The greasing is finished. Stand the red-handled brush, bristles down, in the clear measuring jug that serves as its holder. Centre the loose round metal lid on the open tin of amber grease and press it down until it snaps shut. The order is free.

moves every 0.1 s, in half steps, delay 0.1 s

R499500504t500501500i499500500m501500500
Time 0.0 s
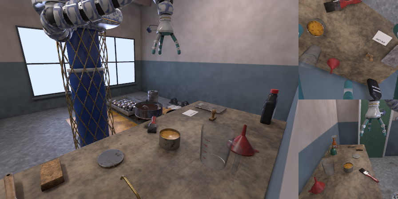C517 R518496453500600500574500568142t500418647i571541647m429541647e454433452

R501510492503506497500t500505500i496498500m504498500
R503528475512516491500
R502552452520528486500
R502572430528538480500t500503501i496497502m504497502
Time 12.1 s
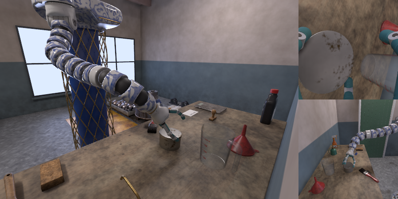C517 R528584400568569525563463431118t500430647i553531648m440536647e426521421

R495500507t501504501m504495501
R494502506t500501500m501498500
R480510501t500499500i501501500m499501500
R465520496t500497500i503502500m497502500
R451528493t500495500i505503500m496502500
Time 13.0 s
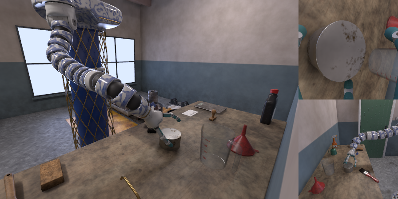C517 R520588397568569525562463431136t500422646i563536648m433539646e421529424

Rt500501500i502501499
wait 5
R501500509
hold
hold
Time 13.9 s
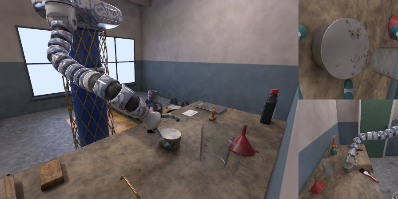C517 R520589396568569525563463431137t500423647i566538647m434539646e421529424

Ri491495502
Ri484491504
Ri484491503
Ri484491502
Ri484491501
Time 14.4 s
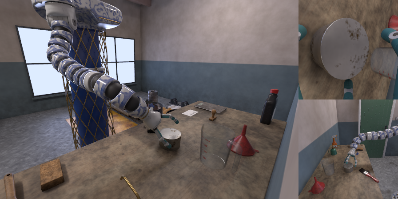C517 R520589396568569525563463431126t500423647i552530650m434539646e421529424

Ri484491500
Ri484491499
Ri484491497
Ri484491496
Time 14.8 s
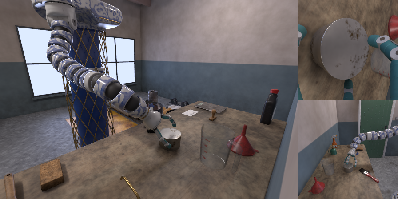C517 R520589396568569525563463431114t500423647i535520650m434539646e421529424

hold
hold
hold
hold
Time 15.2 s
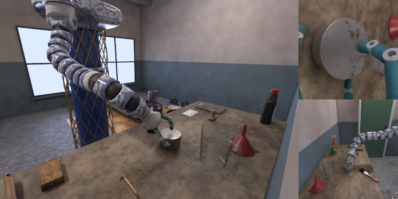C517 R520589396568569525563463431102t500423647i520512646m434539646e421529424

hold
R498510506
R497520503
R495528502
R496528505
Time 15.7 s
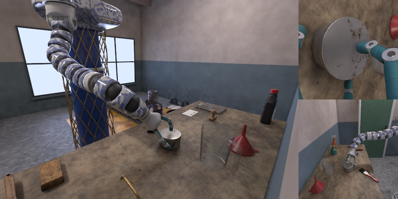C517 R519591396568569525563463431102t500423647i520512646m434539646e421529423

R497528508
R498526510
R498524510
Ri495497500
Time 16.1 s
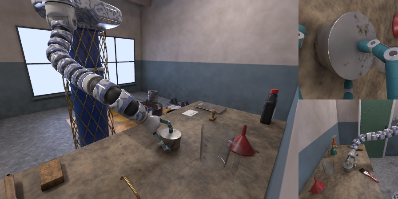C517 R519594395568569525562463431104t500423647i523513647m434539646e420530422

Ri491495500
Ri491496500
Ri489496499
Ri487495498
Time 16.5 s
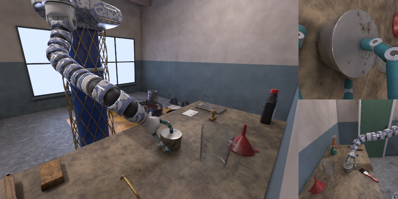C517 R519594395569568525562462431107t500423647i527515649m434539646e420531421

hold
R503518514
R503524514
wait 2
R503522514
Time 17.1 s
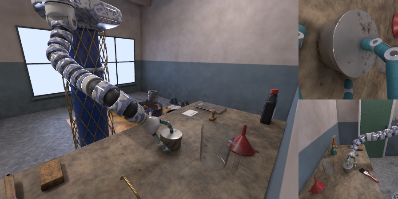C517 R518594395570567525561462431108t500423647i528516649m434539646e419531421

hold
hold
R505502515
R505482515e506470479
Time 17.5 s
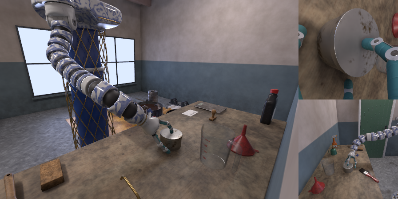C517 R518595395570567525561462431108t500423647i528516649m434539646e419532421

R506458513
R503438510
R499424508i493497498
R497428508
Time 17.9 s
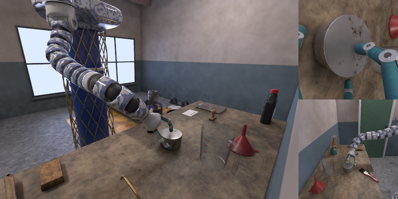C517 R520588396568569525562463431099t500423647i515511647m434539646e420528422

R498450510
R499474508
hold
hold
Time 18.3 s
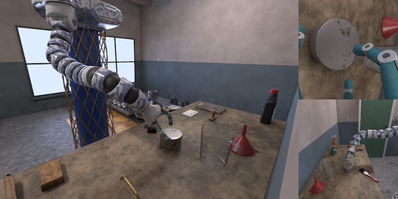C517 R519580395568569525562463431098t500423647i514510647m434539646e421525424

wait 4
R502502511
hold
hold
hold
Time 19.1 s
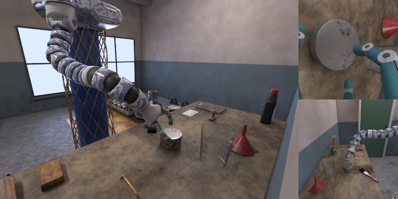C517 R519580396568569525563463431098t500423647i514510647m434539646e421525424

hold
R501486520501502496500t500508501i515507501m505496501e491498490
R503472533503504492500t500523500i520510500m511493500e487498508
R505458544503506491500t500522500e492500527
R502460558499502496500t500518499m510495499e501496545
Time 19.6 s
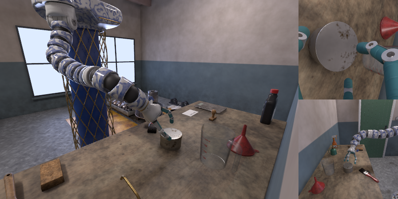C517 R520579397569568525561463430095t500432648i523515647m438535647e421525427

R501470573496498501500t500512500m510494500
R501478581489492507500t500509500m511494500
R498486589487488512500t500511500i501500500m511494500
R492498593482484519500t500505500m511494500
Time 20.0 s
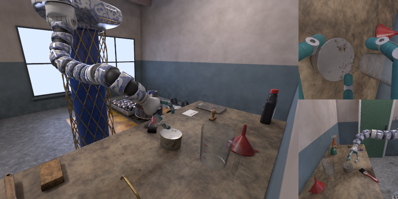C517 R520574407570567524561462430079t500453647i533520647m451528646e424525441

R490510598478478526500t500505500m511494500
R486522603475474534500t500502499i498498499m502499500
R486526610472472537500t500509498i490494498m508495499
R485528613471470539500t500501500i499500500m501499500
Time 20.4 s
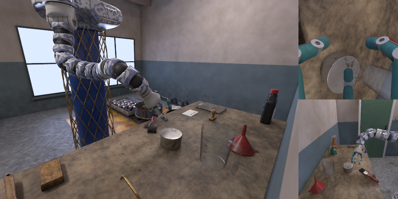C517 R518575421559577523572463441066t500460647i533519647m462522646e433521458

R484530622471468540500t500505499i495497499m508495499
R484528626468466542500t500497501i505503501m501499501
R483534636467464545500
R483536643464462547500i505503501
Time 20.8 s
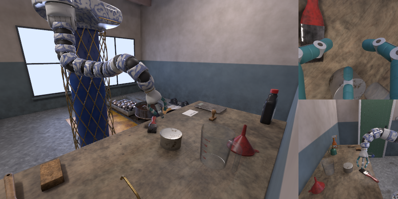C517 R514581438538591518587472459055t500464646i529517646m467519646e442519477

R483538641464462547500
R482536627468466542500
R483530605474472535500
R488520568483482524500
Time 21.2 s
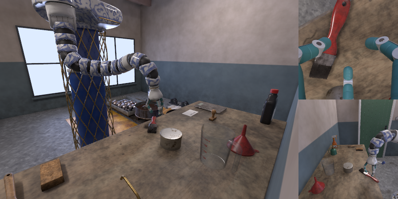C517 R511587459512599506598489481062t500461647i533519647m466519647e449518498

R493510538
hold
hold
hold
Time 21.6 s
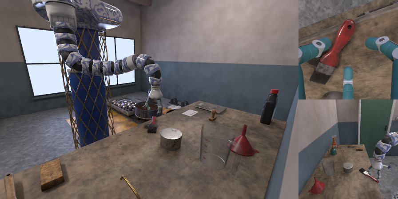C517 R509589467502600499599498489062t500461647i534520647m466519647e451518505

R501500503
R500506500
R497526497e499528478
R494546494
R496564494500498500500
